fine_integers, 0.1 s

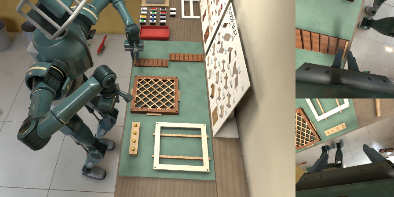R 360 -298 1188, 0 0 -100, 0 -100 0, 110. L 294 308 908, 0 0 -100, -99 -14 0, 18. Base. Camera 638 -868 2057, -14 60 -79, 98 20 -2
36029,-29775,118767,-31413,24,-7,11000,29394,30810,90827,23713,-20603,-11,1807,0,0,0

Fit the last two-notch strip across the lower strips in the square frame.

36026,-29775,118767,-31413,32,-2,11000,29449,30801,90227,23677,-20657,-108,1807,-1,15,0
